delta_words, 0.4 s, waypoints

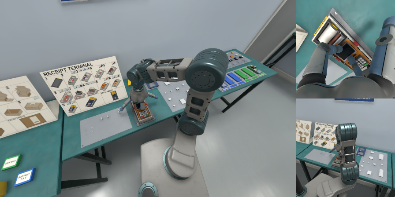R -55 580 377, 0 100 0, 38 0 -92, 32, tips 0 -26 157, 122 0 140, 0 25 157, -123 0 139. Base. Camera 636, 0 81 59, 100 0 0

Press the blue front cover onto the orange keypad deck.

R up 11 open 1t500500500i502500498m500500500r499500499 B500500500
